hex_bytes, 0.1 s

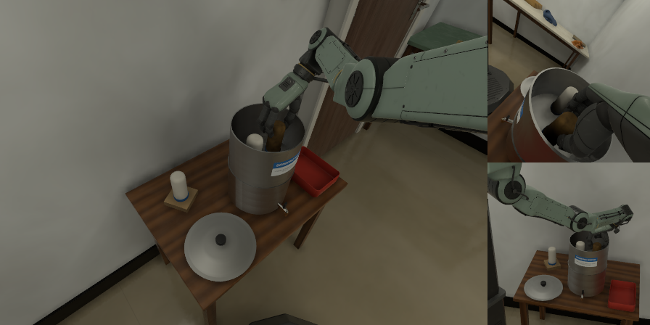R 144 522 622, 0 100 0, -87 0 -50, 40, tips 19 27 148, 31 87 149, 8 86 149, -13 50 69. Base. Camera 1434, 5 74 67, 100 -7 0

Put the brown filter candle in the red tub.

8047FA7E67FF8007E4C77800800800800800800800800800800800800800800800
